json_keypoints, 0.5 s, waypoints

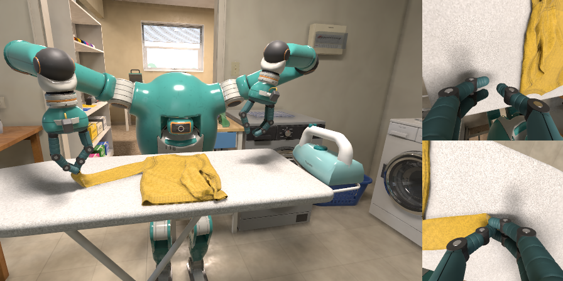R 521 -295 939, -2 4 -100, 40 -92 -4, 0, tips 0 -3 145, 12 1 146, -12 4 147. L 443 193 996, -2 -24 -97, -7 -97 24, 12, tips 0 15 145, 12 -14 146, -12 -14 146. Camera 1114 -94 1165, -94 22 -28, 22 98 2
{"right": {"points": [523.1, -299.1, 1059.3, 517.0, -285.6, 939.8, 524.9, -303.9, 939.0], "thumb": [0.0, -2.5, 144.9], "index": [11.5, 1.5, 145.9], "middle": [-11.5, 3.7, 146.7]}, "left": {"points": [444.9, 221.9, 1112.2, 442.0, 177.4, 999.6, 444.1, 208.3, 991.9], "thumb": [0.0, 15.1, 145.4], "index": [11.5, -13.8, 146.5], "middle": [-11.5, -13.9, 146.3]}}

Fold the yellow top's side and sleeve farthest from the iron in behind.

{"right": {"points": [525.9, -253.6, 1097.2, 522.6, -239.2, 977.7, 526.8, -258.8, 976.9], "thumb": [0.0, 23.0, 128.6], "index": [11.5, -17.9, 134.3], "middle": [-11.5, -17.8, 134.5]}, "left": {"points": [444.9, 221.9, 1112.4, 442.1, 177.3, 999.9, 444.2, 208.4, 992.1], "thumb": [0.0, 15.8, 145.3], "index": [11.5, -14.1, 146.6], "middle": [-11.5, -14.2, 146.4]}}
